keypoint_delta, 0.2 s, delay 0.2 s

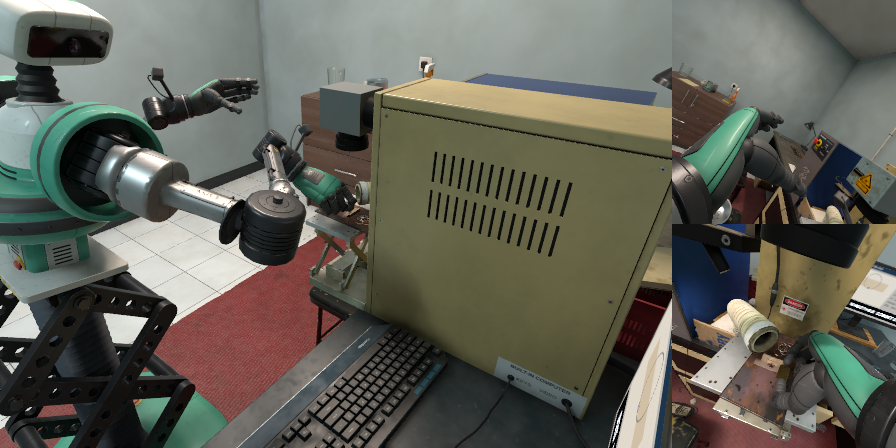R 13 461 897, 37 91 21, 77 -17 -62, 14, tips 18 25 107, 18 64 108, 6 44 66, -10 42 58, -22 41 53. L -228 237 1092, 98 12 -18, -21 37 -91, 96, tips 15 12 123, 21 -106 124, 4 -106 125, -13 -107 122, -28 -104 102. Camera 653, 0 48 87, 100 0 0

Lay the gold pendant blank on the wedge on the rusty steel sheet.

R512512517505498496498499502t500500499i500497498m500500500r500501499l501500500 L500501500
